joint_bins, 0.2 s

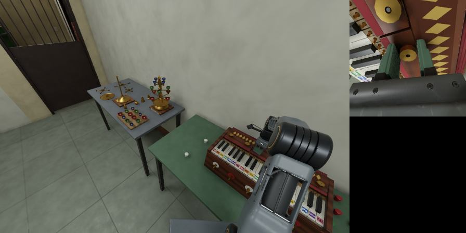R joints 33 39 84 0 57 -73, 505 -285 195, 0 0 -100, 65 -76 0, 31. Torso joints 472. Base. Camera 26 171 792, 78 4 -62, 5 -100 0

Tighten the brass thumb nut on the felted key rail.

128 128 128 128 128 37 85 128 128 128 128
